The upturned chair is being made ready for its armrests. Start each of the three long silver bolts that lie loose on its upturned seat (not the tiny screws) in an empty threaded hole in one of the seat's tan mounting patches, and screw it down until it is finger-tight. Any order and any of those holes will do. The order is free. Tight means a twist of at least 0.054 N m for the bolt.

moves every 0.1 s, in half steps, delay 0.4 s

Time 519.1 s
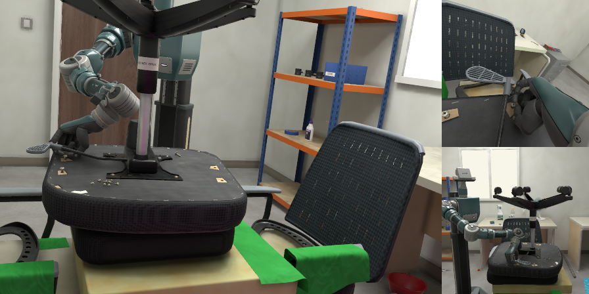C512 R404583546483594471404492528000t512539606i524553608m506544573r490540566l479540559e388532619

Rt499496501i501502500
Rt498495501i503505501
Ri503504500
Rt497498500i503502500
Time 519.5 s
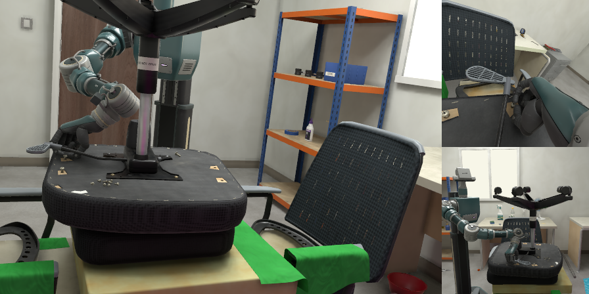C512 R404583546483594471404492528000t513538605i523554607m506544573r490540566l479540559e388532619

Rt497499501
Rt496500500i502499500
Rt498500500i501498500
Rt500502500i500497500
Rt503504500i497495499
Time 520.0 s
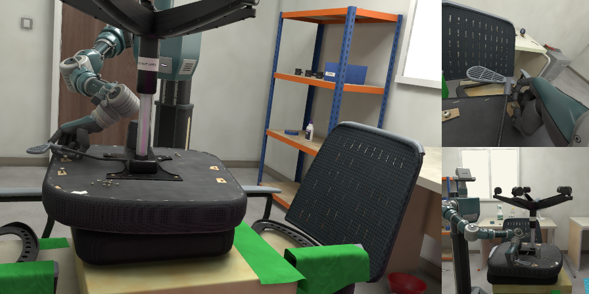C512 R404583545483594471404492528001t510535605i527558607m506544573r490540566l479540559e388532619

Rt505506499i496494498
hold
hold
Rt502501500i498497499
